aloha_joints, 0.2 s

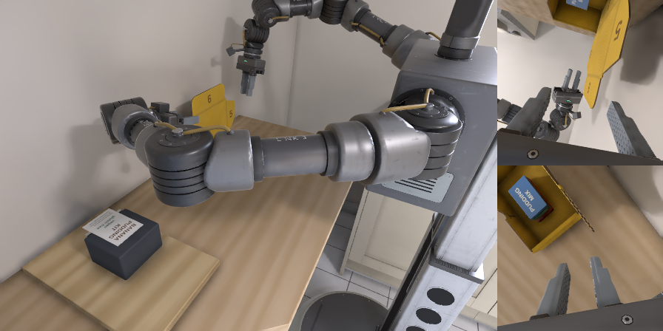R joints 113 19 -117 71 -66 34 -99, 639 -178 1116, 2 23 -97, 90 -42 -8, 26. L joints 86 42 -89 71 -31 56 63, 644 172 1146, 0 -96 -28, 100 1 -5, 68. Torso joints 793. Base. Camera 99 785 1517, 40 -73 -55, -87 -49 3
[1.502, 0.734, -1.558, 1.242, -0.537, 0.982, 1.102, 0.62, 1.975, 0.337, -2.038, 1.242, -1.159, 0.586, -1.724, 0.24, 0.793, 0.000, 0.000, 0.000]

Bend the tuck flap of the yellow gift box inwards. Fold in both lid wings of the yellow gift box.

[1.344, 0.638, -1.405, 1.091, -0.413, 1.079, 1.138, 0.62, 1.964, 0.188, -2.223, 0.981, -1.116, 0.822, -2.118, 0.24, 0.794, 0.000, 0.000, 0.000]
